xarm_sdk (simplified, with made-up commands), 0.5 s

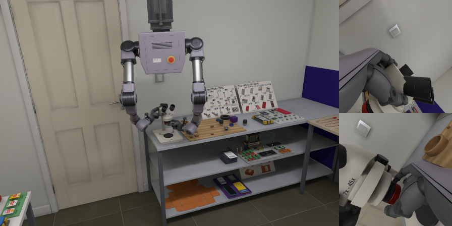R 177 -12 912, 22 98 1, 97 -21 -13, 36, tips 14 11 125, 24 81 126, 5 44 65, -12 42 58, -28 39 53. L 170 22 1019, 26 -96 11, -94 -28 -18, 74, tips 15 -5 125, 25 -97 126, 5 -91 126, -12 -43 56, -28 -40 51. Base. Camera -1672 -3 1639, 94 -1 -33, -3 -100 -5
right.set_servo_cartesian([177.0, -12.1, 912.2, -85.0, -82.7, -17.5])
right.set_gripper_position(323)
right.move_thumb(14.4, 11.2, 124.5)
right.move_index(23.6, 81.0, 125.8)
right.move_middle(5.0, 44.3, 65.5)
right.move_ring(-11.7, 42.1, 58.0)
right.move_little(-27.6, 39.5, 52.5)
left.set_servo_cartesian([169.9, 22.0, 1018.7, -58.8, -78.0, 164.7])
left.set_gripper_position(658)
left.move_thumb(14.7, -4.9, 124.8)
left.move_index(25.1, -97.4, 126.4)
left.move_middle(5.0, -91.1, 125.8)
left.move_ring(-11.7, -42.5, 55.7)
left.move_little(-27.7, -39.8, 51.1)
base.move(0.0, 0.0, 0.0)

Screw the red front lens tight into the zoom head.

right.set_servo_cartesian([175.2, -12.1, 909.6, -87.5, -81.8, -35.7])
right.set_gripper_position(319)
right.move_thumb(15.4, 12.1, 124.5)
right.move_index(23.2, 81.2, 125.8)
right.move_middle(5.0, 43.8, 74.3)
right.move_ring(-11.7, 40.1, 65.0)
right.move_little(-26.6, 37.5, 58.5)
left.set_servo_cartesian([170.6, 22.0, 1019.1, -59.8, -77.6, 165.7])
left.set_gripper_position(525)
left.move_thumb(16.9, -49.8, 115.9)
left.move_index(27.1, -85.1, 128.6)
left.move_middle(3.0, -66.1, 121.8)
left.move_ring(-11.6, -42.1, 56.0)
left.move_little(-27.3, -39.4, 51.4)
